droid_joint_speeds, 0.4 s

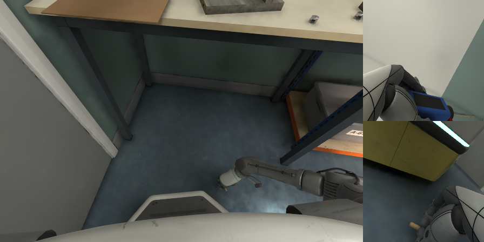R joints 14 42 -66 78 90 -39 -94, 318 -259 25, 0 0 -100, -23 97 0, 0, tips 18 42 123, 20 59 124, 7 48 70, -11 45 62. L joints 142 23 -91 41 -120 77 -146, 725 -33 1169, 62 51 -59, -74 15 -65, 35, tips 14 -24 133, 23 -75 136, 7 -75 136, -13 -67 132. Torso joints 304. Base. Head -5 56. Camera 124 -8 990, 56 -5 -83, -9 -100 0

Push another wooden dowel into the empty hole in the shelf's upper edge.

[0.00, 0.06, -0.01, 0.12, -0.06, 0.01, 0.10, 1.00, 0.000, 0.000, 0.000, 0.000, 0.000, 0.000, 0.000, 0.000, 0.000, 0.000, 0.000, 0.000, 0.00, 0.00, 0.00, 0.00, 0.00, 0.00, 0.00, 0.81, 0.000, 0.000, 0.000, 0.000, 0.000, 0.000, 0.000, 0.000, 0.000, 0.000, 0.000, 0.000, 0.000, 0.000, 0.000, 0.000, 0.00, 0.00]
